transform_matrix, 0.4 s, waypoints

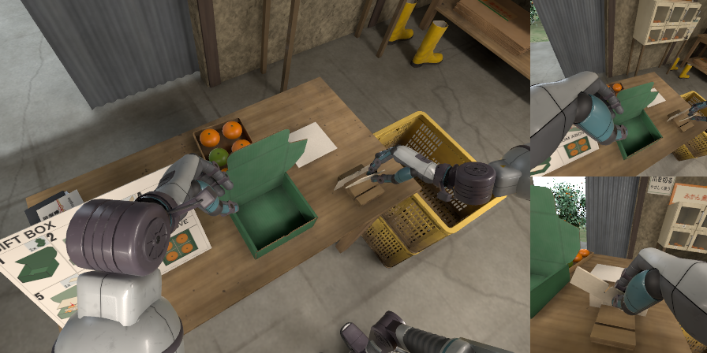R 454 -259 115, 39 37 -84, 91 -29 29, 0, tips 21 48 153, 29 65 154, 6 66 154. L 575 191 380, -28 -49 -82, -93 35 11, 26, tips 21 -34 154, 30 -81 155, 6 -81 154. Base. Camera 353 322 910, 34 -35 -87, -66 -75 5
right matrix: 0.136 0.911 0.389 0.454 0.883 -0.289 0.369 -0.259 0.449 0.294 -0.844 0.115; gripper: 0.000; thumb: 0.021 0.048 0.153; index: 0.029 0.065 0.154; middle: 0.006 0.066 0.154
left matrix: -0.231 -0.932 -0.279 0.575 -0.799 0.346 -0.492 0.191 0.554 0.109 -0.825 0.380; gripper: 0.026; thumb: 0.021 -0.034 0.154; index: 0.030 -0.081 0.155; middle: 0.006 -0.081 0.154
base: 0.000 0.000 0.000

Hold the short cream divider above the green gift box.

right matrix: 0.026 0.795 0.606 0.475 0.656 -0.471 0.590 -0.177 0.755 0.382 -0.533 0.154; thumb: 0.023 0.068 0.146; index: 0.029 0.053 0.149; middle: 0.006 0.061 0.151
left matrix: -0.265 -0.827 -0.496 0.563 -0.481 0.559 -0.676 0.149 0.836 0.059 -0.546 0.348; thumb: 0.021 -0.035 0.154
